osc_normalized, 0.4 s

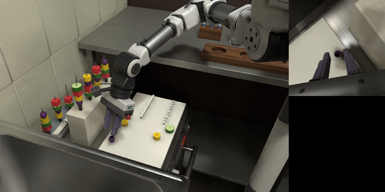R 569 247 73, -1 37 -93, 100 1 0, 30. Base. Camera 54 607 664, 57 -57 -59, -70 -71 1

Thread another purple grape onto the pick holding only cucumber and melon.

[-0.010, 0.004, -0.092, -0.007, -0.005, -0.018, 0.45, 0.000, 0.000, 0.000]
